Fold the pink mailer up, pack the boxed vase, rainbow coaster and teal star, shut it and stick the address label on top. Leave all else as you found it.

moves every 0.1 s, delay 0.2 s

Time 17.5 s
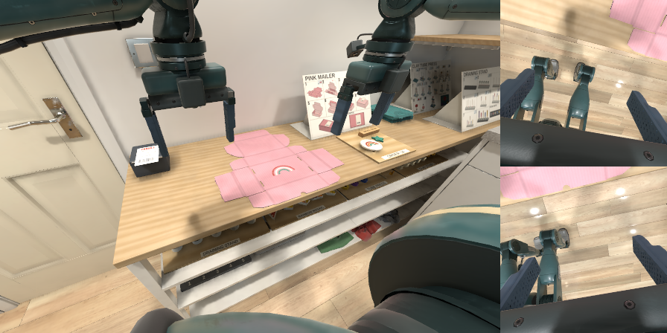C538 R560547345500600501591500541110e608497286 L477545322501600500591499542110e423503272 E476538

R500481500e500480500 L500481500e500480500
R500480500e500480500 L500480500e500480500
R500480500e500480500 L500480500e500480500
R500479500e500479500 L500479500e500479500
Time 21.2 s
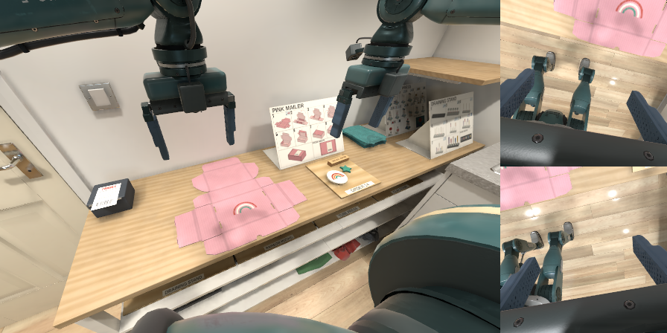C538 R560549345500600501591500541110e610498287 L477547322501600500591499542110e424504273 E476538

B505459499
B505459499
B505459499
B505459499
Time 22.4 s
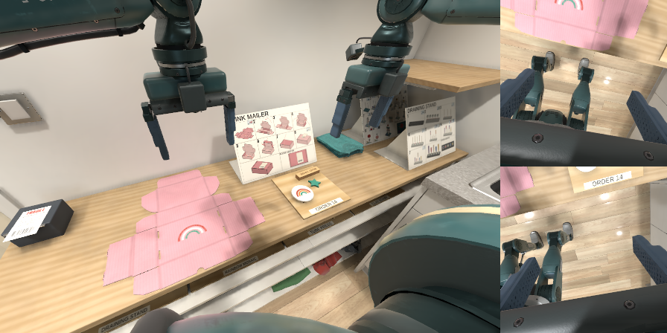C538 R560549345500600501591500541110e609498287 L477547322501600500591500542110e423504273 E476538

B503474499
B503477499
B503480500
B502482500
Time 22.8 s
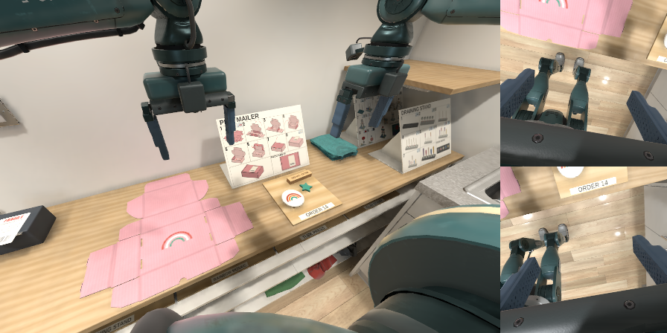C538 R560549345500600500591500541110e609498286 L477547322501600500591500542110e423504273 E476538

B502484500
B501487499
B501491499
B501494500
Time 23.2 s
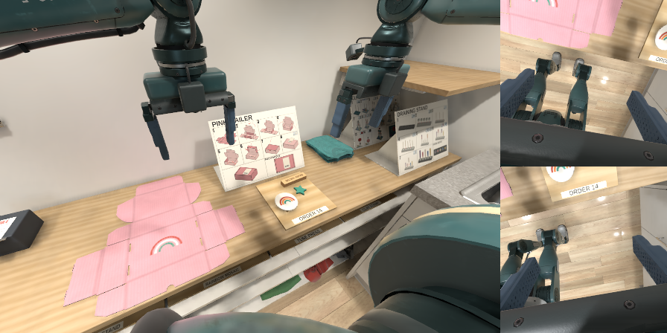C538 R560549345500600501591500541110e608498286 L477547322501600500591500542110e423504272 E476538

B501497500
hold
hold
hold
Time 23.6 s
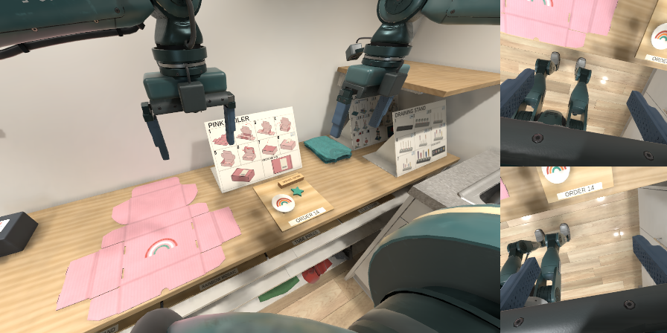C538 R560549345500600500591500541110e608498286 L477547322501600500591500542110e422504272 E476538

E509505
E532519
E563537
E585550
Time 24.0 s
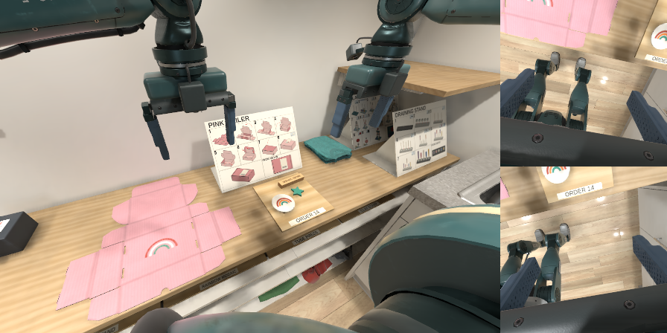C539 R562549344500600501592500540110e609498284 L479547323501600500591499540110e423504273 E477539

E587552
E564539
hold
hold
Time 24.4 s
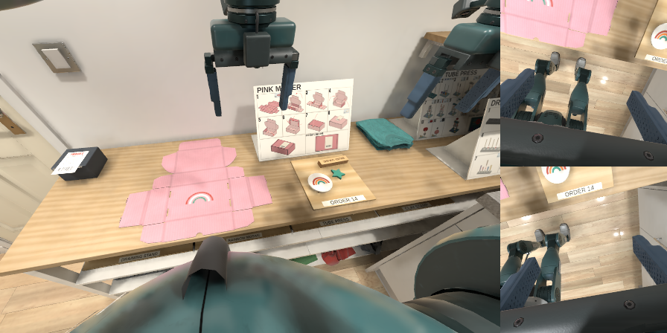C550 R596545320500600500600500508110e621494249 L510543327501600499600499509110e441500298 E495550

hold
hold
hold
hold
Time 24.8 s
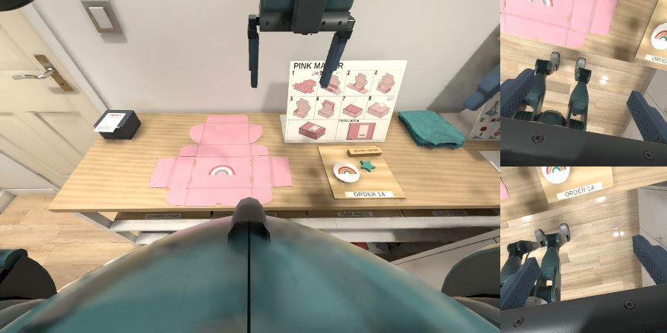C553 R603544313500600500600500500110e622493240 L518542327501600499600499501110e447499304 E500553

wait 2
R501502500501500501500
R503504501501500503500
R506507501502500504500
R507509501503500506500e508513494
R507512502504499508500
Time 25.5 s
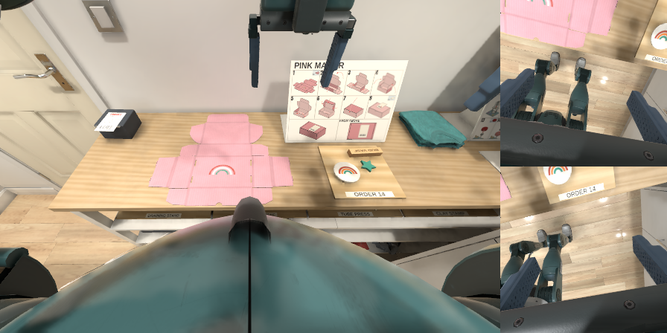C553 R604545313497600502600503500110e624496239 L518542327501600499600499501110e447499304 E500553

R507515504504499509500
R507520505505498510500e513527495
R504523507505497511500
R500526509506496513500
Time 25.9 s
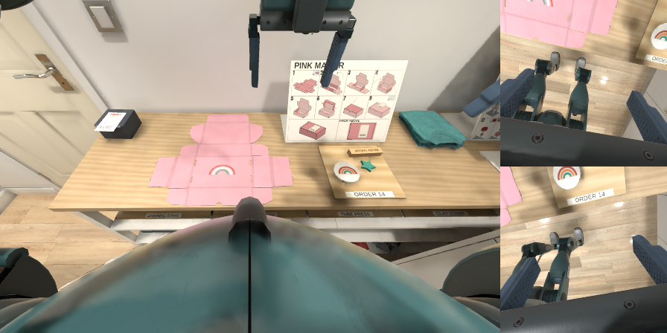C553 R607551314484598508599516502110e629505236 L518542327501600499600499501110e447499304 E500553

R495528512507495513500
R489531515508494514500e511544505
R482532519508492514500e509547510
R474533523508490514500e506548517
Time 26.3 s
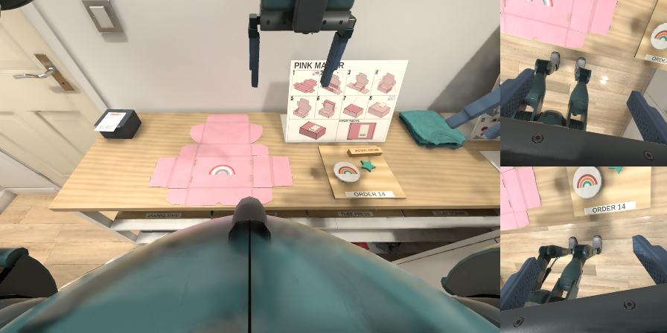C553 R606563319465592515593534511110e634521236 L518542327501600499600499501110e447499304 E500553

R466532525509489514500e502547522
R459532527509488513500e498544527
R454529530509487512500e493542532
R448528532509485510500e488539540
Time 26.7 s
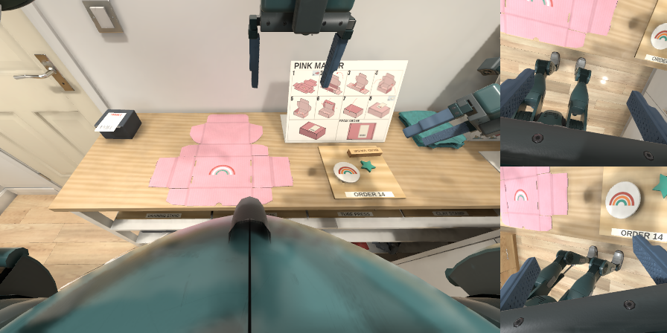C553 R593578329444581519582550530110e635541245 L518542327501600499600499501110e447499304 E500553

R445529531507485508500e482537545
R443528531507485506500e478531546
R442528529506484504500e474525546
R441527526506484501500e469520548
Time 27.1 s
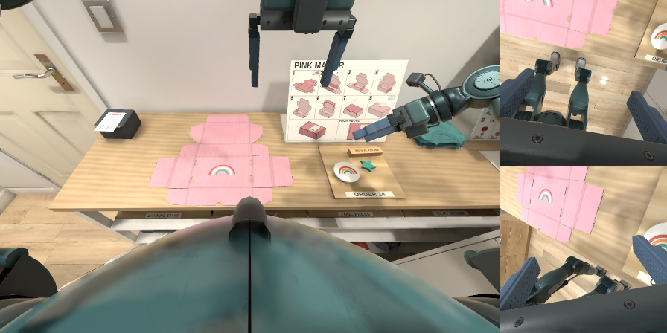C553 R569590342431571513566555552110e628557264 L518542327501600499600499501110e447499303 E500553

R440526524506484498500e466513547
R440525521506483496500e462507547
R441522517507482494500e460502544
R444519514508482493500e459498540
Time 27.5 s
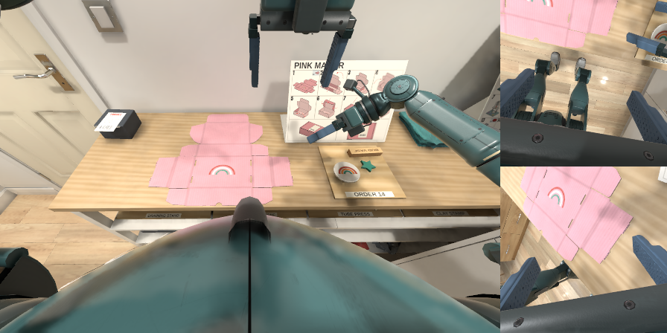C553 R544602353430571501550549571110e613563284 L518542327500600499600500501110e447499304 E500553

R446516512509483492500e458493538
R451513511509484490500e459489532
R455510509510483489500e459486528
R461508508510484489500e460485524
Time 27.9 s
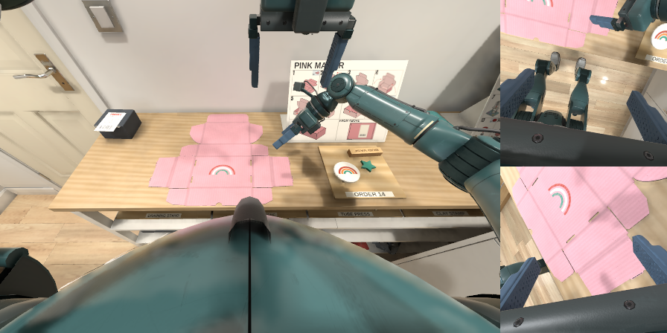C553 R520609358439579492534534588110e595561300 L518542327500600499600500501110e447499303 E500553

R466505508510485490500e463484520
R471503508510487490500e466484516
R474501508510488490500e468483513
R479500507509489491500e471485510
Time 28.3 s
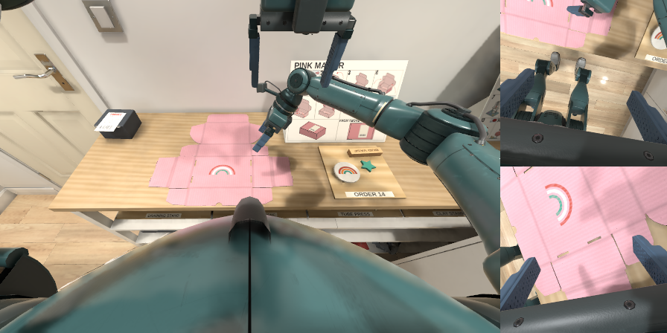C553 R505611361454588492516517597110e579554309 L518542327500600499600500501110e447499303 E500553

R483499506508491492500e476488507
R487499506507493494500e481490505
R490499505506494495500e484492504
R493498504504495496500e488494502
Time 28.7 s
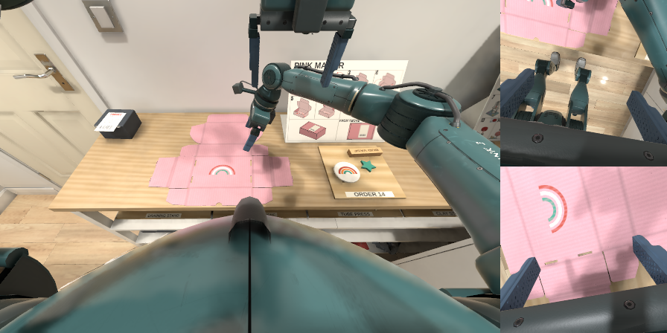C553 R497611364465594497504504600110e568549313 L518542327501600499600499501110e447499304 E500553

R496499502e493496501
R499500501501500499500
hold
hold
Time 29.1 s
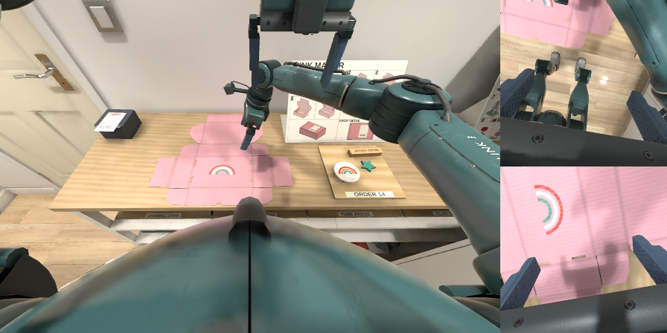C553 R495610365469595499500500600110e565547313 L518542327501600499600499501110e447499304 E500553

hold
R500515500 L486519494501489499460
R500530500 L472539489503478497460
R499537500500499500500 L464549487503474496460
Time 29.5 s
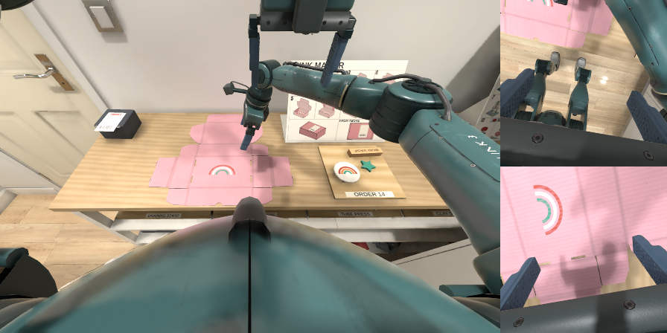C553 R495612365469595500500500600110e564548313 L516544326501600500600499507104e444499304 E500553

R499533501 L465547486503474497460
R500521501 L467547485502474497460
R500508500 L467548485503473497460e465508494
L466546486503474497460e469507493
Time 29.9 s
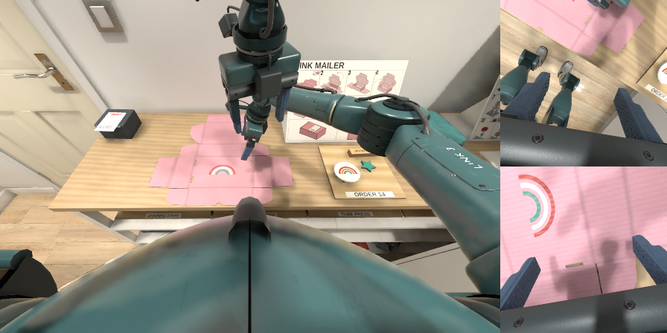C553 R495626365469595499499500600110e561555312 L501565320504600506590493543068e425504304 E500553

L466546486503474497460
L466547485503473497460
L467547485503473497460
L466547486503473497500
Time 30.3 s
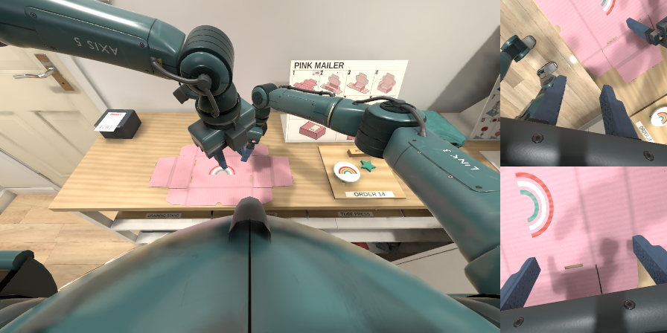C553 R495626365469595500499500600110e562555312 L487585314505599513566486574032e413508301 E500553

L466546486503474497500
L467546486503474497500
L467547486503473497500
L467548486503473497500
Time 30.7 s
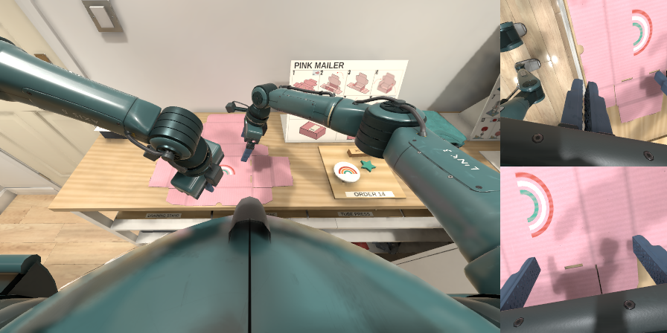C553 R495626365469595500499500600110e562555312 L473605308503598520533480592000e404518300 E500553

L469543487503475497500e475547487
L480527491502484498500
L492510497
hold
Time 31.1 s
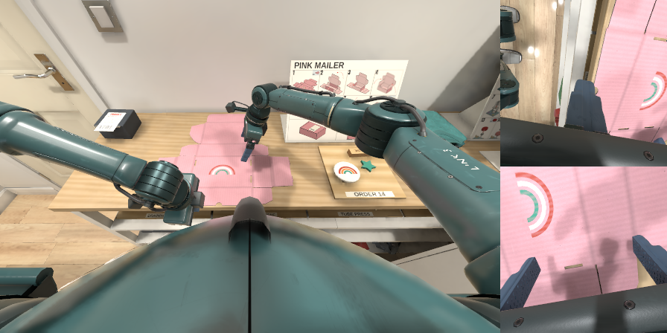C553 R496626365469595500499500600110e562555312 L461622303500597524500476597000e394535296 E500553

hold
L500500500500500500500
hold
R501506500 L502502500
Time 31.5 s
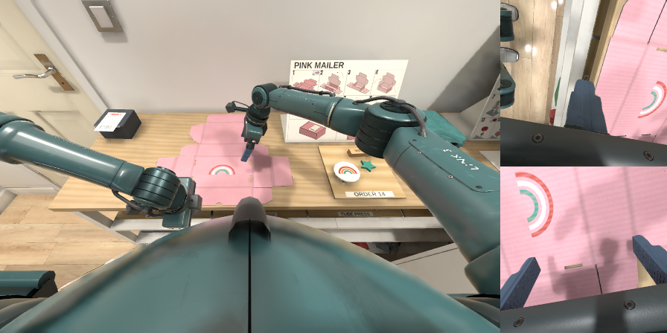C553 R495626365469595500499500600110e562555312 L461622303500597524500476597000e394535295 E500553

R502516501 L506505500
R503523502 L510508499501500500500
R503525502 L511509499
R503523502 L510508500501500500500
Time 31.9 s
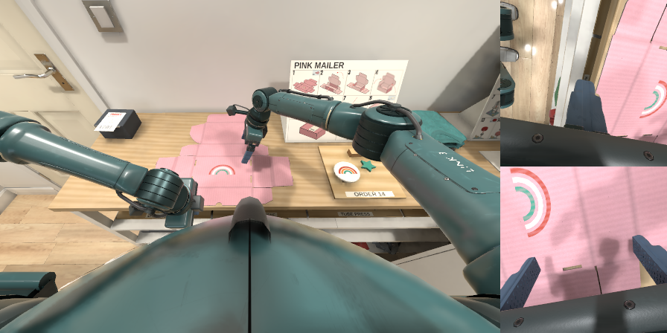C553 R496631365469595500499500600110e560558311 L463624303500597525499475597000e397537298 E500553

R501518501 L510508500501500500500
R500513501 L510508499
R500509500 L510509499501500500500
R503507499e503499499 L510509499
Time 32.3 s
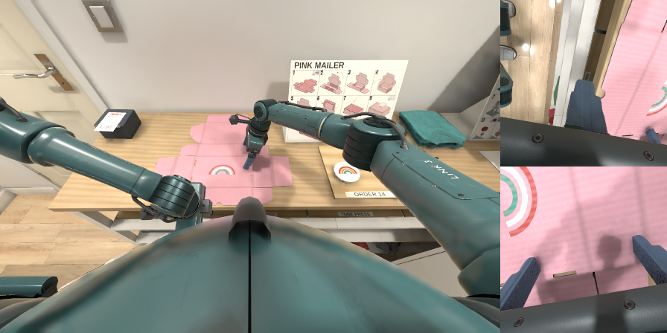C553 R497639366469595499499500600110e557562310 L467628303500597526499474597000e401541301 E500553

R508508496 L510509500501500500500
R514508493 L510509500
R518508491 L510508500501500500500
R519508491 L510508500
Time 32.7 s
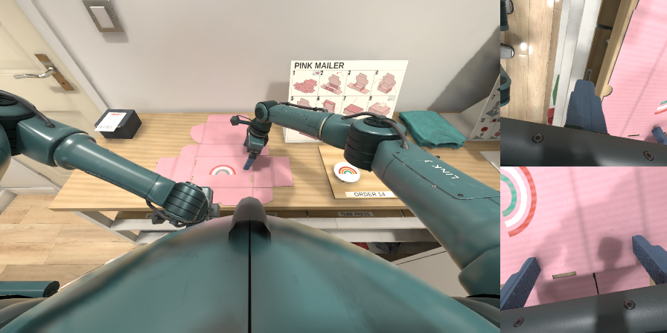C553 R499639365469595499499500600109e560562310 L472632303500596527499473596000e407545304 E500553

R518508492 L510508500501500500500
R517508492 L510508500
R518508491 L511509500501500500500e514507505
R518508491 L511508500
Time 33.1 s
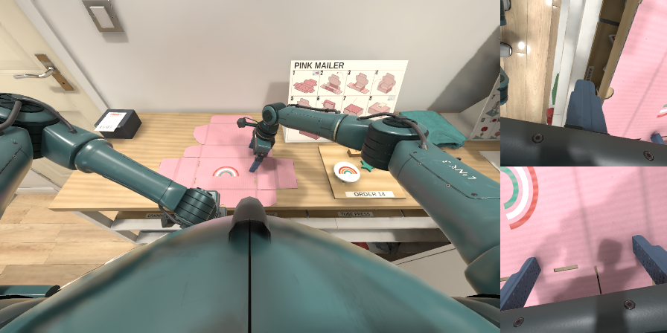C553 R504639362468595500500500600109e569562310 L476635302500596528499472596000e412549306 E500553

R519508491500500499500 L510508499501500500500
R518508492 L510509499
R518508491 L510509500501500500500
R515508493 L511509500
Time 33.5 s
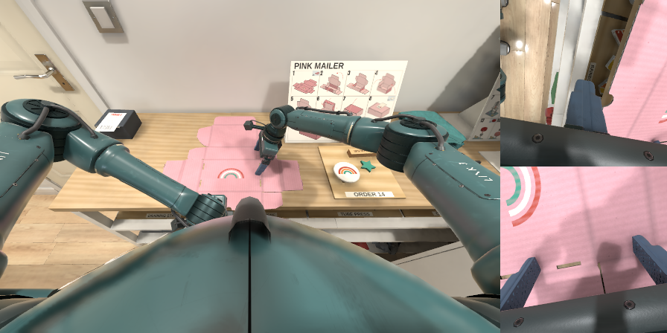C553 R510639359468595500500500600109e576562308 L480639302500595530499470595000e417553307 E500553

R509509496 L510508500501500500500
L508506500
R504508499 L504503500
hold
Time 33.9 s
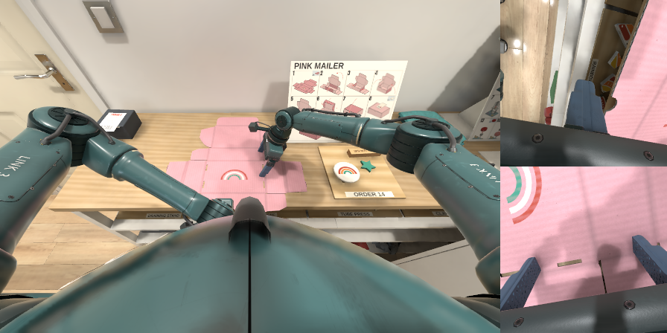C553 R512639358468595500500500600110e579561308 L484642302499595531499469595000e421556308 E500553

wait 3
L500500502
hold
L500501502
hold
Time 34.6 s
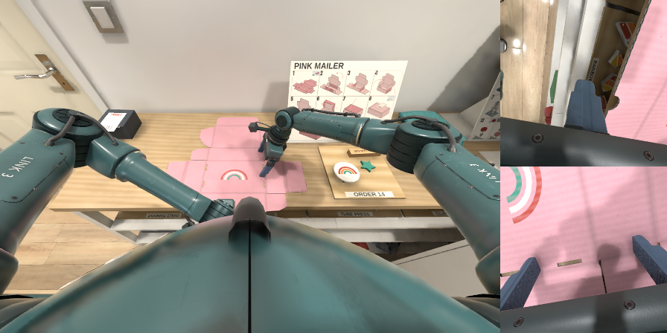C553 R512639358468595500500500600110e579561308 L485642302500595531499469595000e421556308 E500553

hold
L500500500
L495500505
L487500514500501500500
L486500519
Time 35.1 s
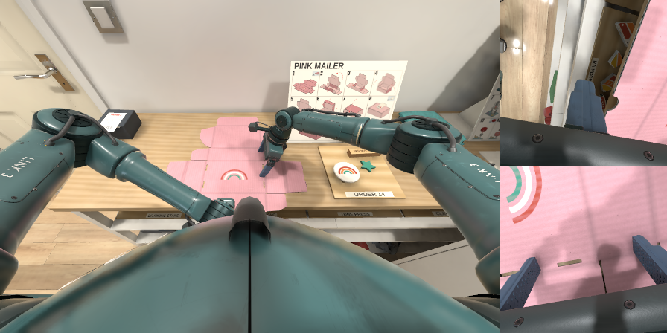C553 R512639358468595500500500600110e579561308 L484643302500595531499469595000e421556308 E500553

L492500515
L498496509
L500487505
L500479507e497481503
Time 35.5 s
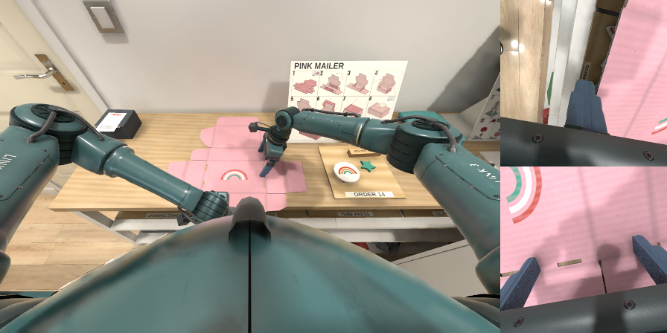C553 R512639358468595500500500600110e579561308 L480642308500595531500469595000e416553307 E500553

R503508499 L501475511
L501474517
L501474522
L502479529
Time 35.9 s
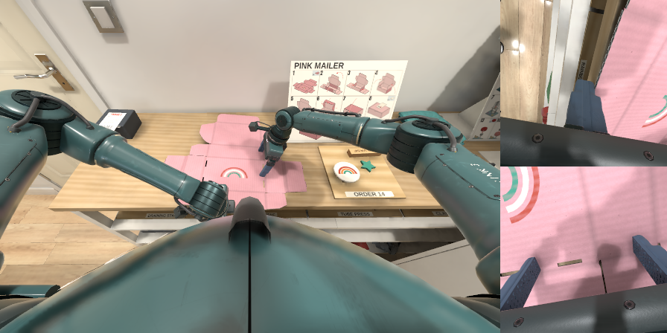C553 R512639359468595500501500600109e579561308 L480634310500595530500470595000e415545308 E500553

L503486535
L505493539
L506498539
L507502537
